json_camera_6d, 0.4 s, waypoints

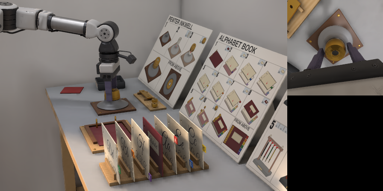R -113 -4 1690, 4 95 31, -16 31 -94, 66. Base. Camera 556, -3 -95 -30
{"arm": {"position": [-0.113, -0.004, 1.690], "rotation": [0.987, 0.010, -0.163, -0.158, 0.312, -0.937], "gripper": 0.066}, "base": [0.000, 0.000, 0.000]}

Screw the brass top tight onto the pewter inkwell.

{"arm": {"position": [-0.112, -0.004, 1.690], "rotation": [0.750, -0.236, 0.618, 0.661, 0.207, -0.722], "gripper": 0.066}, "base": [0.000, 0.000, 0.000]}
